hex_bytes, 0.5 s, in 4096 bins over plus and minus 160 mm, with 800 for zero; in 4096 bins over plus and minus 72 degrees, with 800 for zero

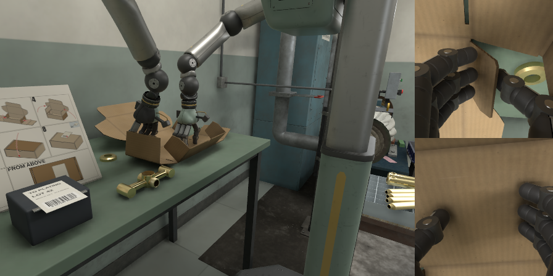R -69 316 1010, 0 100 -1, -52 -1 -86, 71, tips 0 -45 145, 23 43 146, 0 43 146, -23 45 146. L -242 271 902, -34 92 21, -52 0 -85, 12, tips 0 16 145, 23 -16 146, 0 -14 147, -23 -16 146. Base. Camera 336, 1 28 96, 100 -2 0

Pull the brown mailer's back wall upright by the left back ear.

8008008008008008007588007F180380080080080080080080080F8088017807F7800800800FFF8007B580080084F80180085B802800849801800800800
